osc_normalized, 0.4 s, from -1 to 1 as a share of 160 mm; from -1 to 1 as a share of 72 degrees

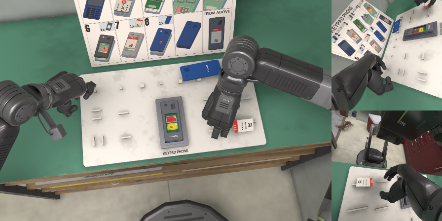R 425 -134 64, 12 -11 -99, -87 47 -16, 41, tips 15 19 124, 24 74 125, 6 75 125, -10 40 66, -21 39 60. L 512 231 84, -1 0 -100, -64 76 1, 13, tips 18 -27 107, 17 -67 108, 7 -43 74, -10 -40 66, -21 -39 59. Base. Camera 211 44 892, 30 -3 -95, -13 -99 -1

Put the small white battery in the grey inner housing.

[-0.056, -0.290, -0.003, -0.026, -0.037, 0.295, 0.15, 0.000, 0.000, 0.000, 0.000, 0.000, 0.000, 0.000, 0.000, 0.000, 0.000, 0.000, 0.000, 0.000, 0.000, 0.000, -0.001, -0.002, 0.001, 0.000, 0.000, 0.000, 0.72, 0.000, 0.000, 0.000, 0.000, 0.000, 0.000, 0.000, 0.000, 0.000, 0.000, 0.000, 0.000, 0.000, 0.000, 0.000, 0.000, 0.000, 0.000]
